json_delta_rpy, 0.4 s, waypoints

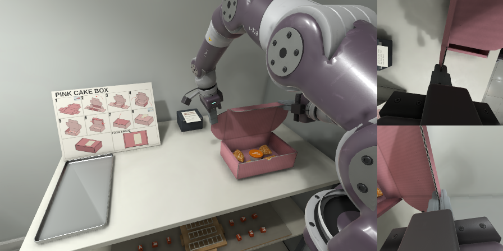R 553 -94 1105, 95 12 -28, 29 -1 96, 6. L 593 170 1049, 6 -24 -97, -100 -2 -6, 2. Base. Camera 1 410 1418, 83 -20 -53, -24 -97 -1

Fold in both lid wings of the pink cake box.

{"right": {"position": {"x": 0.9, "y": 3.4, "z": -16.5}, "rotation": {"roll": -0.5, "pitch": -19.9, "yaw": -0.2}, "grip": 0.00}, "left": {"position": {"x": -0.4, "y": -5.3, "z": -5.1}, "rotation": {"roll": -0.5, "pitch": 0.0, "yaw": -0.6}, "grip": 0.00}, "base": {"forward": 0.1, "left": 0.2, "turn_left": 0.0}}
